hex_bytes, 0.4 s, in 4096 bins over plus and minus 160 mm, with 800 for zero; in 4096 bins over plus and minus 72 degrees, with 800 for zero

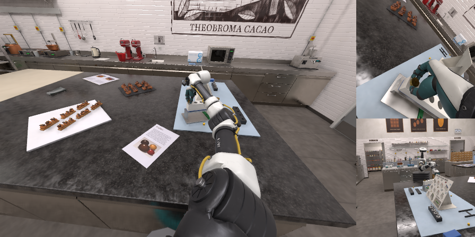R 94 394 772, 0 100 0, -34 0 94, 20, tips 15 30 124, 24 64 125, 6 65 125, -10 41 63, -21 39 56. Base. Head -58 34. Camera 563, 2 58 81, 100 -3 0

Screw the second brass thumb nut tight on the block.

7F77FC80D806801BB4F2E80E8267F48077EA7FA8027E77F98018007DB7FB7FE7E1800800800800800
